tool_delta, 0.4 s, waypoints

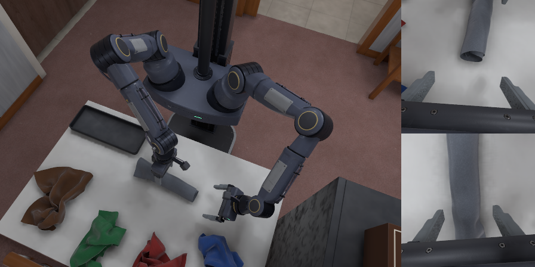R -93 1062 388, -6 99 -13, -43 -14 -89, 81. L 93 1084 284, -66 71 26, 36 0 93, 110. Base. Camera 1940, 4 88 47, 100 -5 0

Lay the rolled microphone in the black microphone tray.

R501497535500499502497 L500500500 B500500500
